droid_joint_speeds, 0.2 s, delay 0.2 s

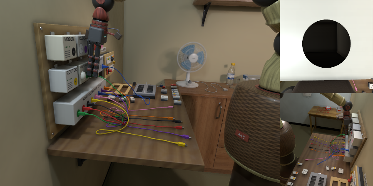R joints 25 38 18 61 -1 53 3, 739 -332 241, 15 -8 -99, -46 -89 1, 11. Torso joints 316. Base. Camera 859 451 405, -38 -87 -31, -92 38 4

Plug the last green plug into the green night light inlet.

[-0.01, 0.03, -0.01, -0.03, -0.01, 0.01, 0.01, 1.00, 0.000, 0.000, 0.000, 0.00]
